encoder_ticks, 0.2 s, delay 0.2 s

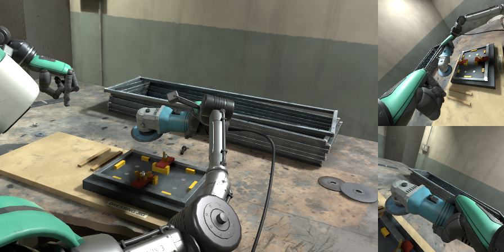R joints 99 15 -51 60 71 -51 4, 783 27 131, 17 43 -89, 80 47 38, 21, tips 20 28 122, 20 70 123, 4 58 122, -12 64 120, -27 69 109. L joints 138 82 -88 111 107 -63 -4, 561 278 204, 19 -14 -97, -79 56 -24, 0, tips 21 -44 80, 18 -45 124, 6 -44 74, -10 -40 66, -23 -38 60. Torso joints 74. Base. Camera 6 -509 500, 77 53 -35, 59 -80 7
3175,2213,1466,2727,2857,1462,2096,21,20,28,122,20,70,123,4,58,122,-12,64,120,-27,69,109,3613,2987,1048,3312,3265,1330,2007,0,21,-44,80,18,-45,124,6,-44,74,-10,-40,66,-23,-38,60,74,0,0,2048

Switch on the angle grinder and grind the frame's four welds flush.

3173,2217,1474,2731,2870,1460,2097,6,21,63,106,20,51,119,4,58,121,-12,64,120,-28,67,109,3614,2990,1048,3316,3264,1330,2008,0,21,-44,80,17,-47,124,6,-44,74,-10,-40,67,-23,-38,60,74,0,0,2048
